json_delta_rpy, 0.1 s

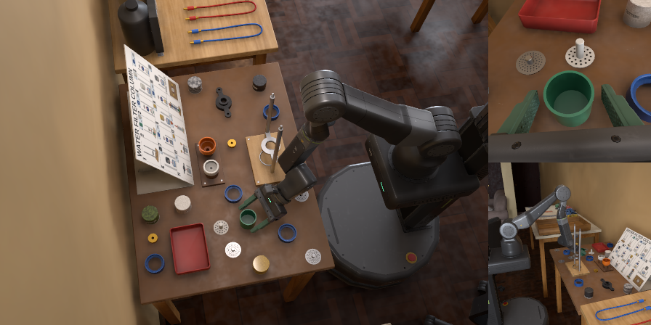R 614 64 35, 76 21 -61, 26 -96 0, 76. Base. Camera 768 539 1499, -11 -42 -90, -98 19 3

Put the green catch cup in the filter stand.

{"arm": {"position": {"x": -0.7, "y": -0.2, "z": 0.3}}}
